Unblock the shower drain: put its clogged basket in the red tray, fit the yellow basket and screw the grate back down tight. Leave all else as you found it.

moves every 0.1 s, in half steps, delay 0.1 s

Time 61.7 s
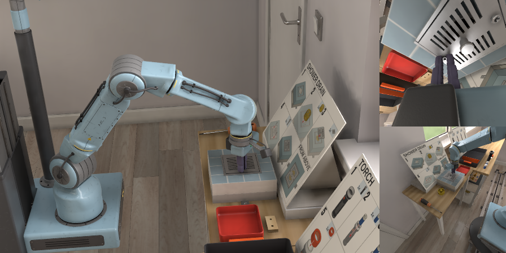C529 R526743625500600500548499588007e451659619

hold
R496500494498502500510
R495500490498506500500
R494500494500534502500
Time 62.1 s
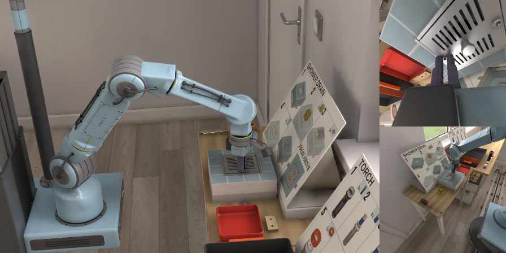C529 R525743625500600500546500589010e451659619

R496502500502566502500
R496500506500590500500
R496500506500602500500
R498500508500604500500
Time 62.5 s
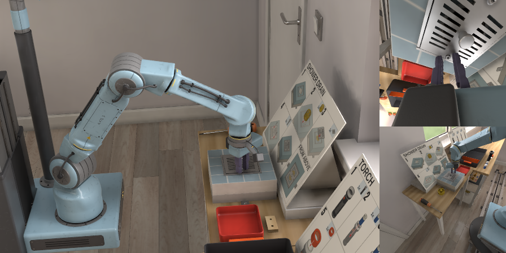C529 R524743624500600500580500560017e450658622

R500500508500606500500
R499500510500608500500
R502500508500606500500
R504500506500606500500
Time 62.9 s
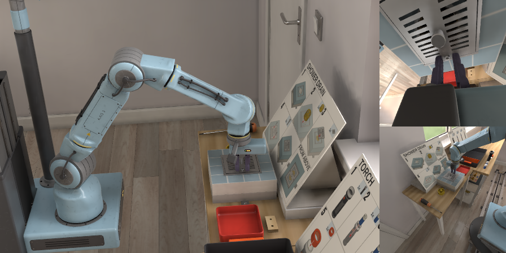C529 R524743626500600500599500484017e450657628

R504500506500604500500
R504500504500606500500
R506500504500606502500
R508500502500606502500
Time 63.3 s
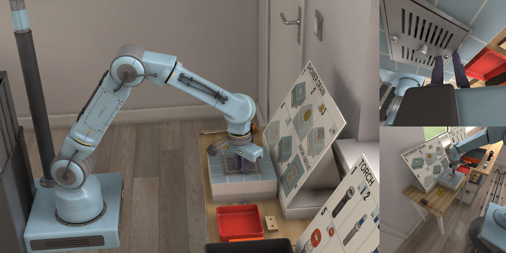C529 R525743627500600500556500417017e451656634

R508500502500606500500
R508500500500610500500
R508500498500612500500
R506502496500610502500
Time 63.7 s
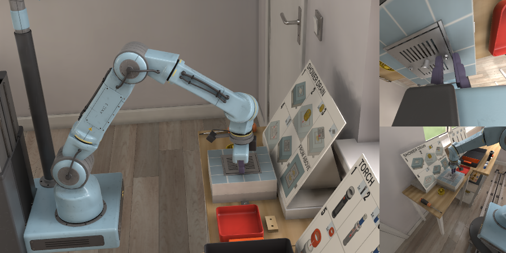C529 R526743628500600500477500403017e453657640

R504500496500612502500
R504500494500610500500
R504500494500612500500
R502500492500612500500
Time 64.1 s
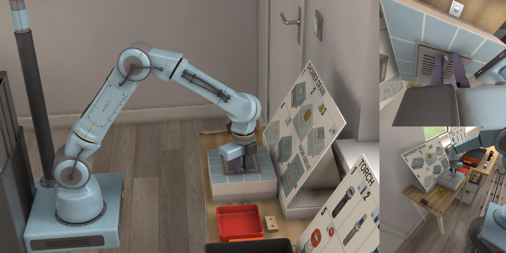C529 R528743627500600500412500453017e455659646

R500500492500612500500
R498500494500614500500
R498502494502610500500
R496500494500612500500
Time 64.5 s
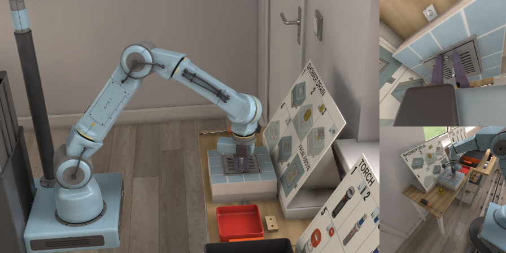C529 R528743625500600500407500536017e457660652

R494500494500612500500
R494502498500610500500
R492500498500612500500e506512532
R492500500500610500500
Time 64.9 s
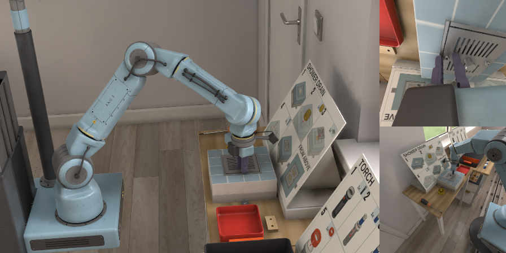C529 R527743624500600500467500594017e459663660

R492500500500614500500
R494502504500604500500
R494502504500592500500
R496500504500566500500e512524537
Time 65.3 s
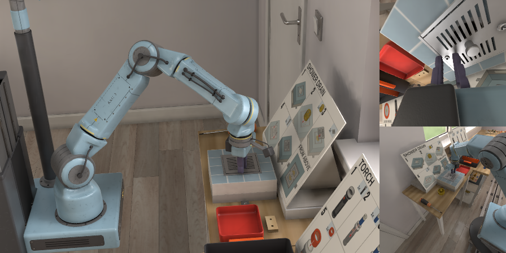C529 R525743624500600500547500588017e461667668

R498500502500532500500
hold
hold
hold
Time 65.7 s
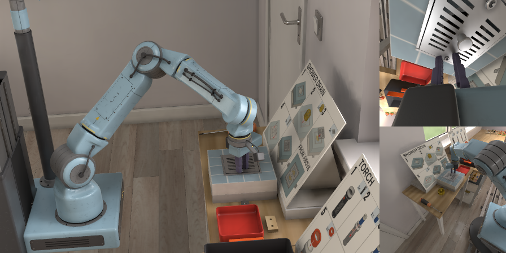C529 R524743624500600500572500569017e462670673

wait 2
R504500502500500500482
R506500504e507512510
R504500504
R500500502500494500500
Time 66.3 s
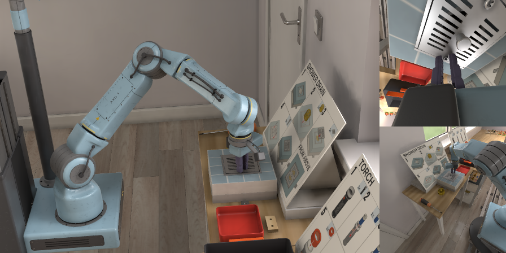C529 R525743625500600500572500570009e463671674

R500500500500466500500e498496494
R500500498500434500500
R502500498500406500500e484468455
R502500498500392500500
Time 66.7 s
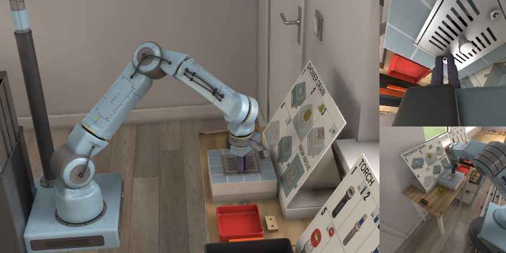C529 R526743625500600500552500585008e462670673

R502500500500386500500
R502500500500386500500
R502500502500384502500
R502500502500386502500
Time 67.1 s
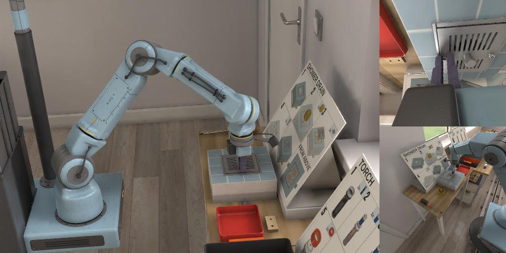C529 R526743625501600500470500595008e459663662

R502500502500386500500
R500500502500388500500
R500500502500386500500
R500500502500388500500
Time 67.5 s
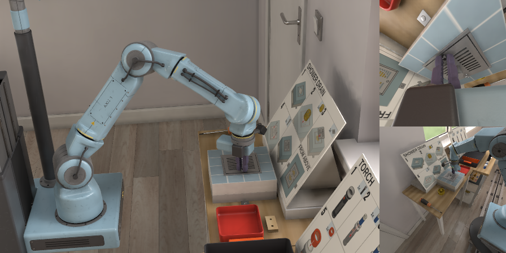C529 R527743625500600500408500538008e457660653

R498500502500388500500
R498500502498386500500
R496500502498386500500
R496498502498386500500
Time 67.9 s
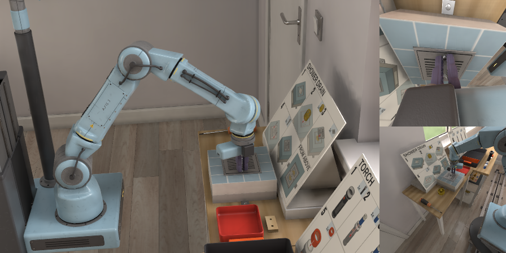C529 R527743626500600500411500455008e455658646

R496498500500390500500
R496498500500390500500
R494498498498392500500
R494498498498392500500
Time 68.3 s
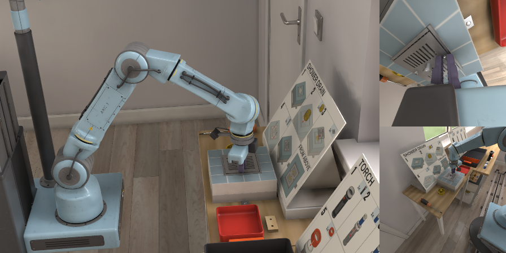C529 R526743627500600501476500403008e453657640

R494498496500392500500
R496498496500392500500
R496496496500394500500
R496496494500392498500
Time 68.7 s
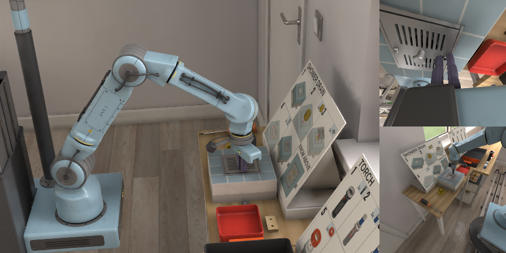C529 R526743627500600500555500416008e452657634

R496496494500390498500
R498496494500390500500
R498496494498392500500
R498496494500392498500
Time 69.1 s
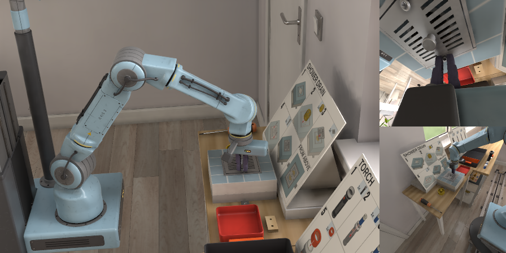C529 R525743626500600500599500484008e451657628

R500496494500392500500
R500496494500394500500
R500498494500396500500
R502500496500408500500
